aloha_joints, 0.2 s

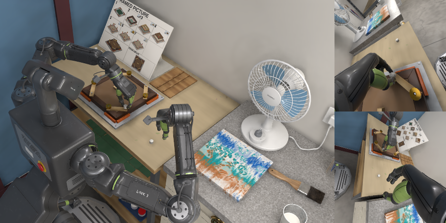R joints 101 76 -62 122 120 -84 -6, 332 -238 197, 0 0 -100, 49 87 0, 31, tips 15 24 124, 23 70 125, 6 70 125, -10 41 66, -21 39 59. L joints 95 46 -85 115 101 -59 -7, 409 65 68, 0 0 -100, -26 96 0, 4, tips 15 -34 124, 16 -61 125, 7 -45 62, -10 -43 56, -22 -42 51. Torso joints 269. Base. Camera -357 -825 1191, 55 46 -70, 70 -71 8
[1.659, 0.811, -1.488, 2.006, 1.757, -1.034, -0.115, 0.04, 0.015, -0.034, 0.124, 0.016, -0.061, 0.125, 0.007, -0.045, 0.062, -0.010, -0.043, 0.056, -0.022, -0.042, 0.051, 1.767, 1.326, -1.078, 2.122, 2.087, -1.470, -0.107, 0.32, 0.015, 0.024, 0.124, 0.023, 0.070, 0.125, 0.006, 0.070, 0.125, -0.010, 0.041, 0.066, -0.021, 0.039, 0.059, 0.269, 0.000, 0.000, 0.000]

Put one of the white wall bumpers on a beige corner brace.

[1.656, 0.813, -1.489, 2.009, 1.753, -1.031, -0.115, 0.00, 0.016, -0.046, 0.120, 0.017, -0.050, 0.121, 0.007, -0.045, 0.062, -0.010, -0.043, 0.056, -0.021, -0.042, 0.051, 1.767, 1.327, -1.078, 2.122, 2.087, -1.470, -0.107, 0.32, 0.015, 0.024, 0.124, 0.024, 0.070, 0.125, 0.006, 0.070, 0.126, -0.010, 0.041, 0.066, -0.022, 0.039, 0.059, 0.269, 0.000, 0.000, 0.000]
